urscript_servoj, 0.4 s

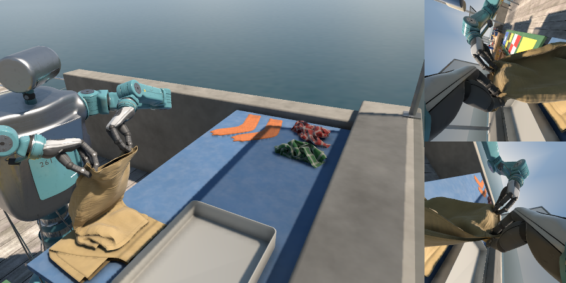R joints 114 59 -82 123 96 -42 -25, 497 -105 299, 54 21 -81, 4 96 27, 1, tips 15 36 125, 21 52 126, 3 52 126. L joints 96 42 -61 120 78 -57 -13, 501 35 299, 54 -21 -81, -3 96 -27, 0, tips 15 -34 125, 21 -48 125, 4 -48 126. Torso joints 229. Base. Camera 1167 -554 752, -45 77 -46, 87 50 -3
servoj([1.9867, 1.0287, -1.4230, 2.1429, 1.6767, -0.7361, -0.4354]) # right
rq_move(252) # right
set_thumb([0.015, 0.036, 0.125]) # right
set_index([0.021, 0.052, 0.126]) # right
set_middle([0.003, 0.052, 0.126]) # right
servoj([1.6817, 0.7285, -1.0650, 2.1010, 1.3680, -0.9909, -0.2314]) # left
rq_move(255) # left
set_thumb([0.015, -0.034, 0.125]) # left
set_index([0.021, -0.048, 0.125]) # left
set_middle([0.004, -0.048, 0.126]) # left
set_torso([0.229])
set_base([0.000, 0.000, 0.0000])

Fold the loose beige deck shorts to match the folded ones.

servoj([2.1060, 1.0252, -1.3825, 2.1414, 1.6783, -0.7637, -0.4312]) # right
rq_move(255) # right
set_thumb([0.020, 0.075, 0.105]) # right
set_index([0.018, 0.025, 0.112]) # right
set_middle([0.005, 0.038, 0.118]) # right
servoj([1.7883, 0.7092, -1.0101, 2.0981, 1.3678, -1.0361, -0.2360]) # left
set_thumb([0.020, -0.073, 0.105]) # left
set_index([0.018, -0.024, 0.112]) # left
set_middle([0.005, -0.034, 0.118]) # left
